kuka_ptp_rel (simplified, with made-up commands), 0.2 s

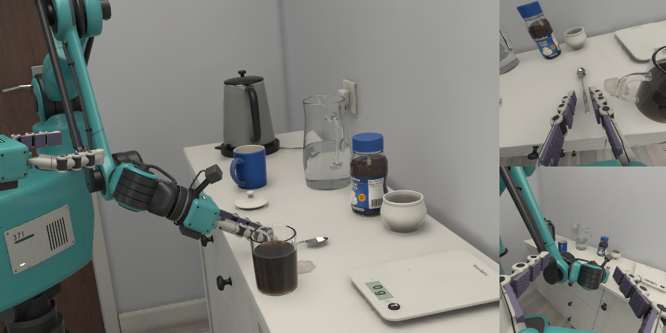R joints 30 29 151 82 109 94, 456 -146 1065, 18 97 -13, 97 -20 -12, 116. L joints -29 57 155 -58 79 83, 644 85 842, 57 64 -51, 74 -67 0, 28. Torso joints 131. Camera 1246 -821 1307, -54 79 -29, 84 54 -9

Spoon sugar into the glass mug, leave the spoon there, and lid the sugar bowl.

L: PTP_REL {A1 0.89, A2 2.67, A3 1.16, A4 0.05, A5 -0.75, A6 -0.49}
L: GRIP(21.0)
